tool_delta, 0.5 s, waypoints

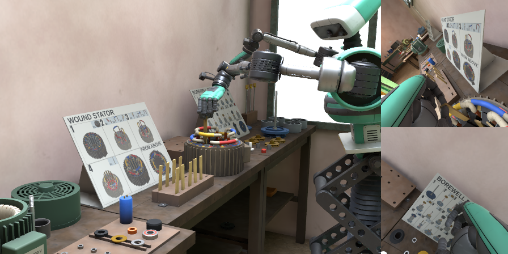R 225 185 2185, 11 99 -6, -88 12 46, 12, tips 18 28 107, 17 67 107, 7 43 74, -10 40 65, -22 39 59. L 59 298 1730, -6 99 -11, 58 13 81, 0, tips 18 -37 106, 19 -52 108, 7 -45 65, -10 -43 57, -22 -41 52. Base. Camera 1250, 0 18 98, 100 -1 0

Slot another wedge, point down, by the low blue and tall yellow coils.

R500500500500500500501t500500500i500500500m500500500r500500500l500500500 L500500505500500500501t501497498i501503498m500500500r500500500l500500500
